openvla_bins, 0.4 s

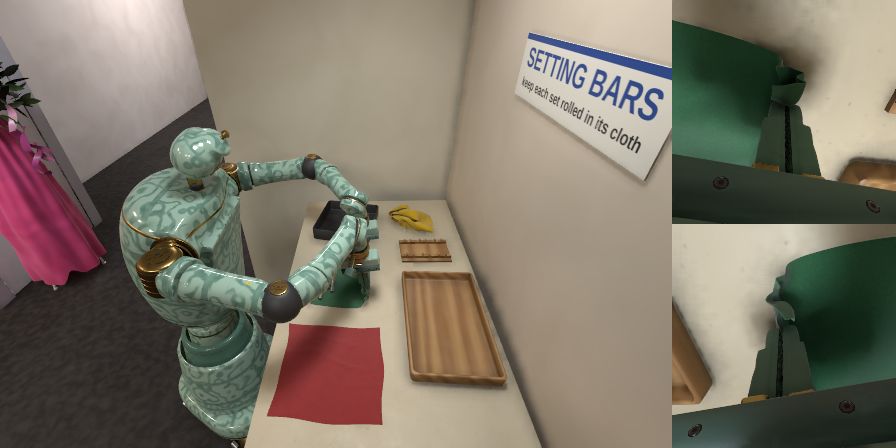R 90 187 1022, 22 81 55, -97 14 18, 2. L 104 102 1144, 22 81 54, 97 -15 -17, 2. Base. Camera 786, -5 -82 -57

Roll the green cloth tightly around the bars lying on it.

135 136 132 126 138 115 7 136 136 133 129 137 115 8 128 128 128
